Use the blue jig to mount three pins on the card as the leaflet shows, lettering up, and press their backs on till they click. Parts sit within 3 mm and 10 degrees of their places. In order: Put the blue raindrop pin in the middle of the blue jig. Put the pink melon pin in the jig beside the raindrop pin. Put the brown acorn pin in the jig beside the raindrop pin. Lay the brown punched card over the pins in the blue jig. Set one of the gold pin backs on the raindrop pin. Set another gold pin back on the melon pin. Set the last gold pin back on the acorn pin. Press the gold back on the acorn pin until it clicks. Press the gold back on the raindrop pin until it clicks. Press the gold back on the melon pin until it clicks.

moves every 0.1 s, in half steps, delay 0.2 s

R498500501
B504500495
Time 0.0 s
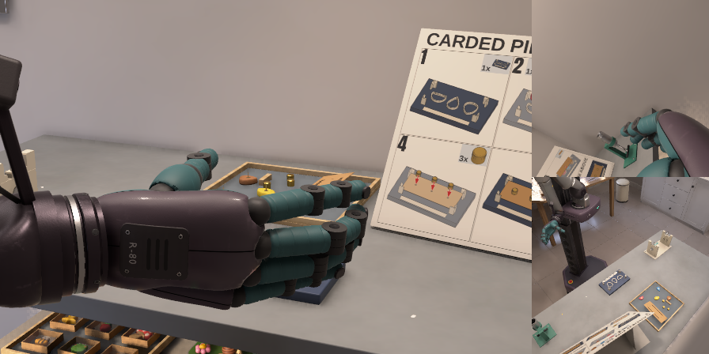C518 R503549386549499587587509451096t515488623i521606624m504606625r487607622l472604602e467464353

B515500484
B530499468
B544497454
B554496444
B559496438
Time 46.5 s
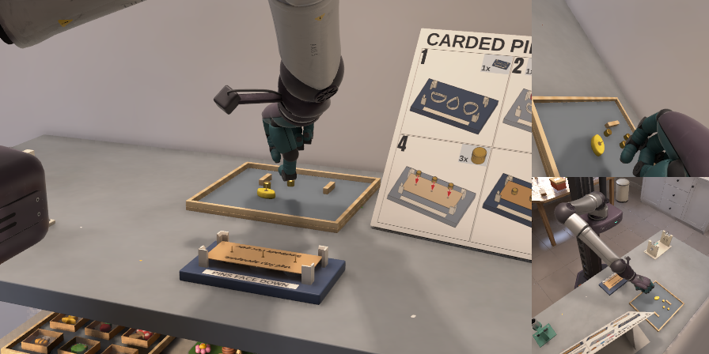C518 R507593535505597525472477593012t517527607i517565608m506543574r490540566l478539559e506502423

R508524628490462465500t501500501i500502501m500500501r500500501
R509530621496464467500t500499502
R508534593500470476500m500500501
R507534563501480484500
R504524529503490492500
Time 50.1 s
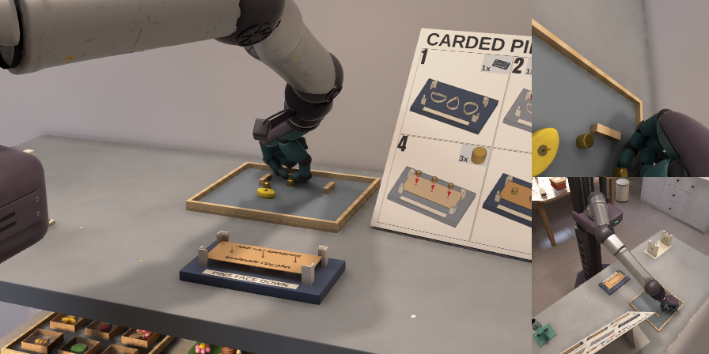C518 R512610572527593523434500575003t517533606i518558607m506543574r490540566l479539559e494525464

R499494498t500502500m500500497r500500497l501501497
R499490498m500500497
R499482498i501496499m500500497r500500497
R497474499m500500497l500501498
R497474499
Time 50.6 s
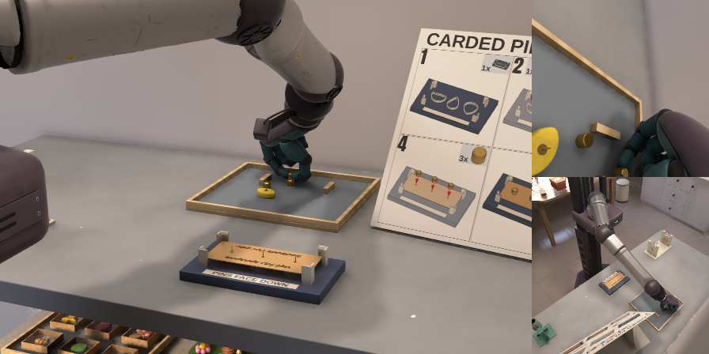C518 R512610572527593523434500575001t518535606i518557607m506544569r490540561l479540555e494524464

Rt500503499m500501498r499501499
R499492498
hold
hold
hold
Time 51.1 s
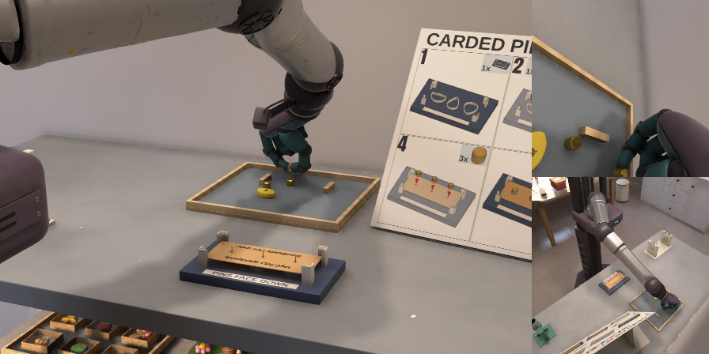C518 R512606572527593523434500575001t518534606i519557608m506544566r490541559l479541553e494522464

R497476484
R494458463
R493450426
R489460395
R487472376
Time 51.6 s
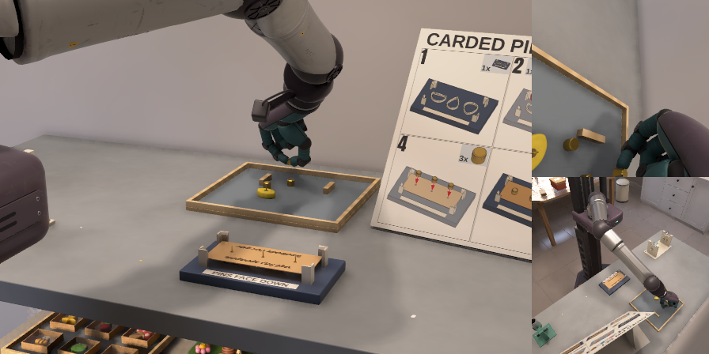C518 R511601569527593523434500575001t518534606i519557608m506545566r490541559l479541553e496518461

R484480369498498501500t500504499i500495497m500500499r500501499
R484486369i501494497r500501498l500501499
R485490368t501505498i501494496m500500498
R485494368t501506497i501493496r500501498l500501499
R485498366t501507497l500500499
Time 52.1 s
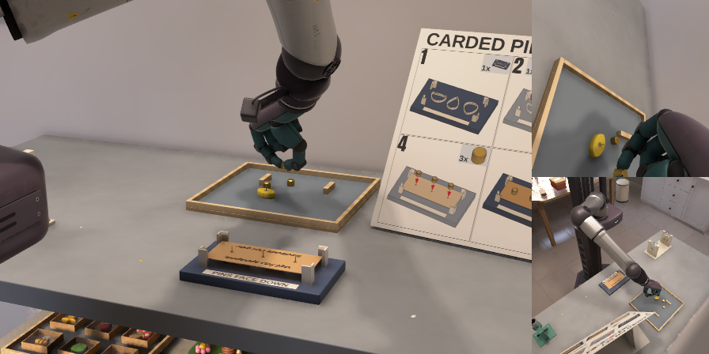C518 R508596541527593523434500575001t517534606i519556608m506545565r490542558l479541552e503501439

R483500367i502492495r500501499
R484502369
R484502369498498501500
R485506368m500501499
R485512368
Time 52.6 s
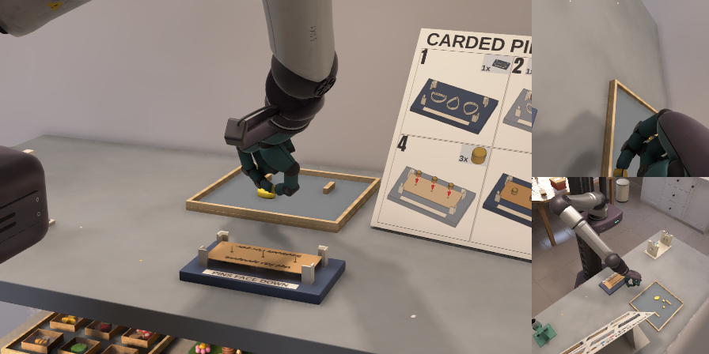C518 R505596512527593523434500575001t517534606i519556608m506545563r490543556l478542551e504494414

R484518375
R487524400
R491528432t501505498i500494496
R495522465t501504499i500495497
Rt501503499i500496497m500499501
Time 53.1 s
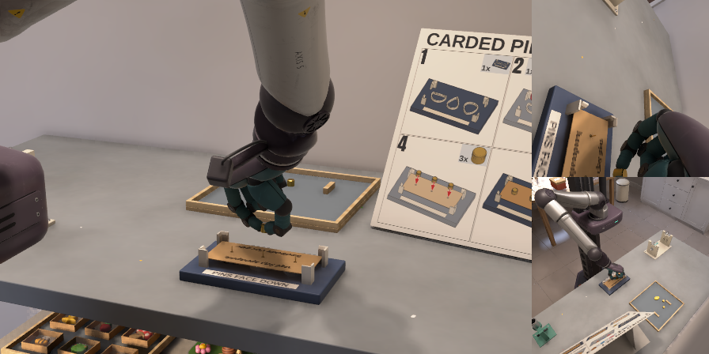C518 R501600486527594523433501575002t517534606i519556608m506546562r490543556l478542551e501493389

Ri501496498r500500501l500500501
Rm500499502
hold
hold
R498504501
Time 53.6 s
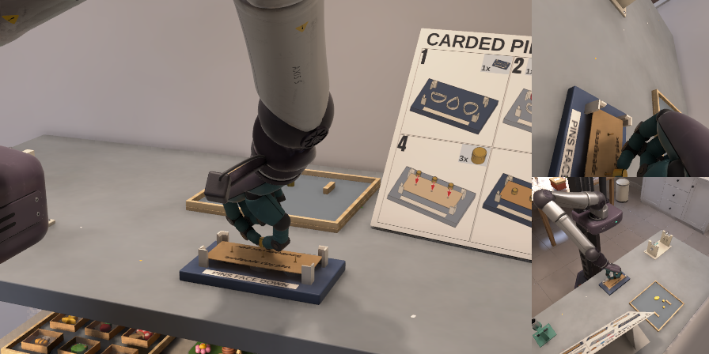C518 R501602483526594523433501574001t518534606i519556608m506544564r490543557l478542552e500495386

R498508501
R498510501
R497512499
R497510499
R497510499
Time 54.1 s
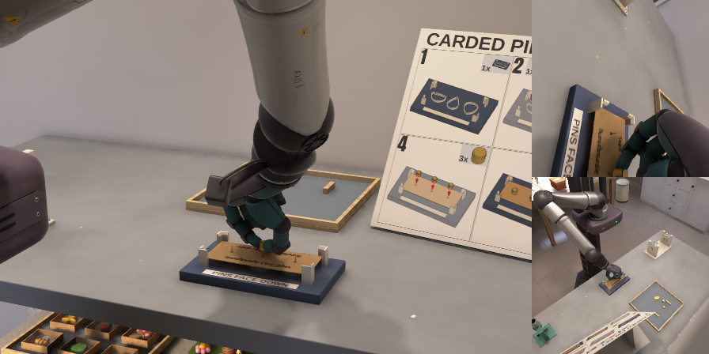C518 R501603483526594523433501574001t518534606i519556608m506544565r490543557l478542552e501496386

hold
hold
hold
hold
hold
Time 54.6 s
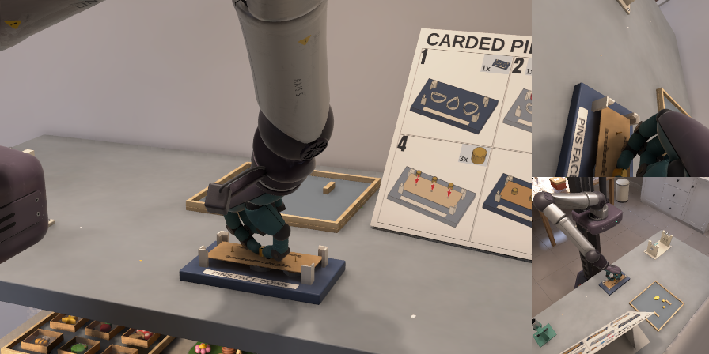C518 R501605483526594523433501575001t518534606i519556608m506544565r490543557l478542552e501498387

R498500501
hold
hold
R498500501
Rt500502500i500498499
Rt500501500i500499500
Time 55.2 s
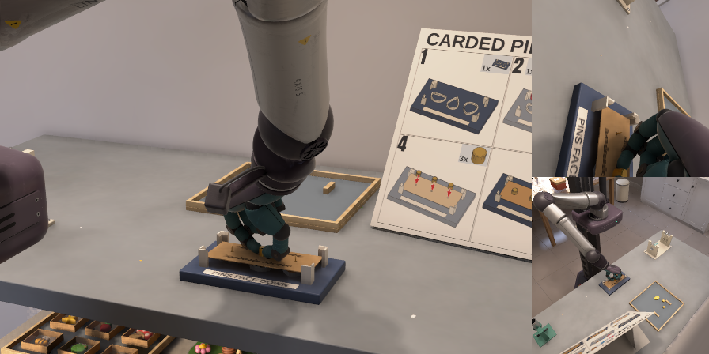C518 R501605483526594523433501575001t518534606i519556608m506544565r490543557l478542552e501498387

Rt500498500i500502500
Rt500496500i500504500
Rt500493500i499509500m500500502r500499502l500499501
Ri499507500m500499505
Rt500499500m500499507r500497504l501498503
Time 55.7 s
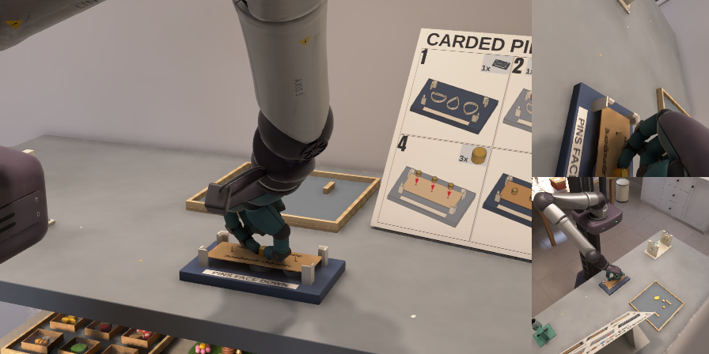C518 R501605483526594523433501575006t518531606i519559608m506544565r490543557l478542552e501498387

Rm500500506r500497504l501499503
R497494499m500500504r500498504
R497482499m500500503l500500502
R499466507r500500502
R502452523l500500502
